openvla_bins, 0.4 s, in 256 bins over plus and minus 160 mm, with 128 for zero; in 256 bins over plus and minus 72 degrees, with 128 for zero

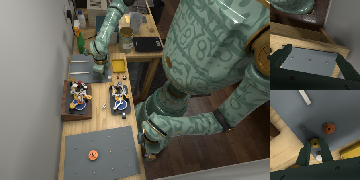R -191 -85 867, -12 54 83, 20 -81 55, 23. L 44 225 626, -12 54 83, 14 84 -53, 110. Base. Camera 731, 12 -54 -84

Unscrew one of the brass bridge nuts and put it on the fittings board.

127 129 130 128 128 128 29 128 128 128 128 128 128 255 128 128 128
